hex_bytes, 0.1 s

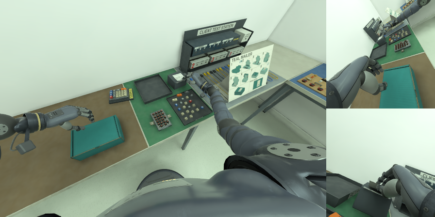R 153 522 644, -72 49 49, -27 -85 45, 0, tips 16 42 123, 21 52 125, 2 50 125, -12 48 121, -27 48 108. L -340 432 229, 14 98 16, -63 21 -75, 31, tips 15 -24 124, 21 -70 125, 4 -70 125, -13 -70 122, -27 -73 109. Base. Head -15 54. Camera 1426, 0 81 59, 100 0 0

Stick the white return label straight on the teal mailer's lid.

8128967CD800800800FFF8008008008007F17FE800800800800800800800800800800800800800800800AD1800800800800800800800800800800800800800800800800800800800800
